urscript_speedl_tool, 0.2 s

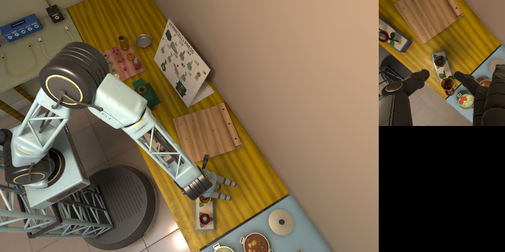R 12 1085 207, 10 97 20, 94 -2 -34, 58, tips 0 -42 175, 30 122 159, 0 40 178, -30 119 162. Base. Camera 1401, -4 92 39, 100 4 0

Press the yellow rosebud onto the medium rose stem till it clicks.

speedl(in_tool([-0.050, 0.013, -0.179, 0.00, 0.00, 0.00]), a=5)
rq_move(156)
set_thumb([0.000, 0.000, 0.000])
set_index([0.000, 0.000, 0.000])
set_middle([0.000, 0.000, 0.000])
set_ring([0.000, 0.000, 0.000])
set_base([0.000, 0.000, 0.00])
